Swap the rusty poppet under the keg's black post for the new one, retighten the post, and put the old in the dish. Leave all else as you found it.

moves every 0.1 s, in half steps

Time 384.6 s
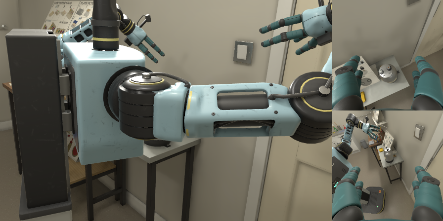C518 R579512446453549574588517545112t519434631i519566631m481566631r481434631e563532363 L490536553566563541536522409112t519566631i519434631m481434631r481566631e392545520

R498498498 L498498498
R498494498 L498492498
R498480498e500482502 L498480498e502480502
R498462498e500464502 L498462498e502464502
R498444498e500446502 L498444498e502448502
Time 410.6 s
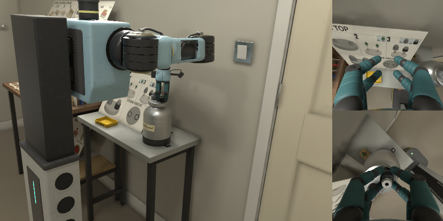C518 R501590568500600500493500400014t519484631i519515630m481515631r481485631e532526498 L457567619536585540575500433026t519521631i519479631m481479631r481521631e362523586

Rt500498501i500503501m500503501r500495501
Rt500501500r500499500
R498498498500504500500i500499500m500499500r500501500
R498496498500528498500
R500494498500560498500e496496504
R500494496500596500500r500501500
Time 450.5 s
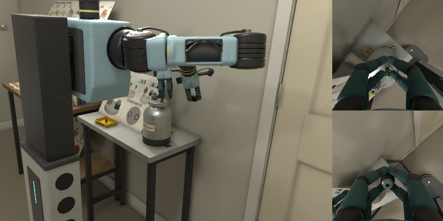C518 R534578533526585546506546412000t519495630i519507630m481505630r481494630e554519441 L506587568513599499489501401000t519506630i519493631m481487631r481513631e428532597

L498500498
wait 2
L498502498
L498504498
L498506500
hold
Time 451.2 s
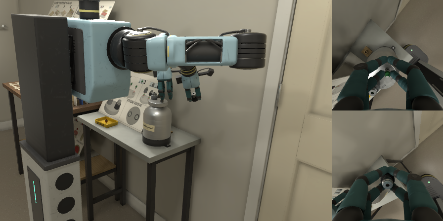C518 R534578533526585546506546412000t519495630i519507630m481505630r481494630e554519441 L506588568513599499489501401000t519506630i519493631m481487631r481513631e428532597

Lt500502500i500499499m500502499r500498499
Lt500510500i500492500m500496500r500504500
L496500498t500514500i500487500m500493500r500507500
Li500488501m500493500r500507500
L498500498t500507500
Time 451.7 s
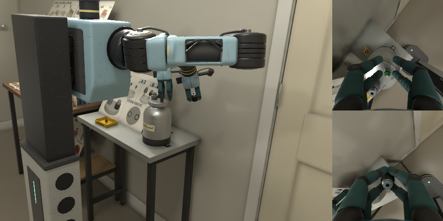C518 R534578533526585546506546412000t519495630i519507630m481505630r481494630e554519441 L506588568513599499489501401022t519519631i519481631m481480631r481520631e428532597

hold
hold
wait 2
L498476500
R498498500 L494452502t500507500i500493500m500493500r500507500
R492498506498500500500 L484428512500496498500t500519500i500481500m500481500r500518500
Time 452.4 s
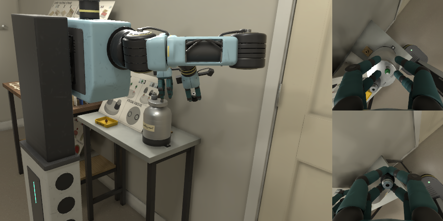C518 R534578533526585546506546412000t519495630i519507630m481505630r481494630e554519441 L506584568513599499489501401032t519525631i519476631m481476631r481524631e428531597

R486498514496500502500 L469418527502490496500t500521500i500479500m500479500r500521500
R473498525490500506500 L447430548502480490500t500515500
R465498539486500508500 L426452566504470486500
R452496551480500511500 L418474572507462482500
R446496558474500515500 L418488572507458482500i500498500
